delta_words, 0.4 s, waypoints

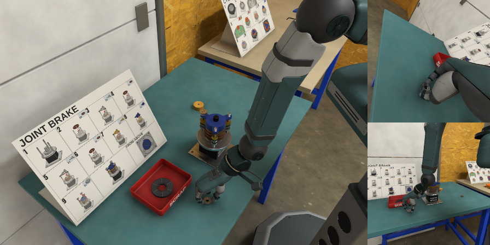R 72 773 475, -1 100 0, -98 -1 -18, 9, tips 15 30 124, 16 65 125, 6 44 68. Base. Camera 790, 0 69 73, 100 0 0

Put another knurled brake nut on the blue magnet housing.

R up 31 away 1 tipaway 0 close 9t501514496i502486496m500500497 B500500500
